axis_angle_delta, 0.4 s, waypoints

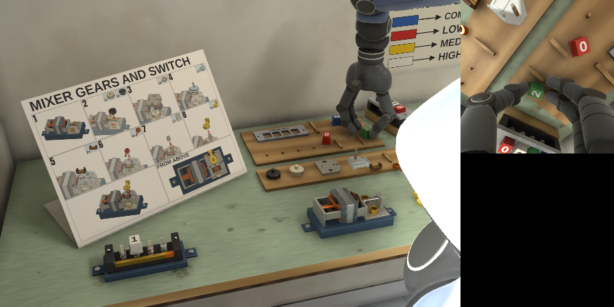R 254 -898 36, 0 -1 -100, 93 -37 0, 30, tips 0 -27 176, 15 25 178, -15 26 178. Base. Camera 184 333 662, 29 -82 -50, -95 -31 -5

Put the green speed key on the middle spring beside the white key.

position: 0.0 0.0 0.0; rotation: 0.43 0.34 0.83 0.7; gripper: 1.9; thumb: 0.0 0.7 0.0; index: 0.0 0.0 0.0; middle: 0.0 -0.9 0.0
base: 0.0 0.0 0.0
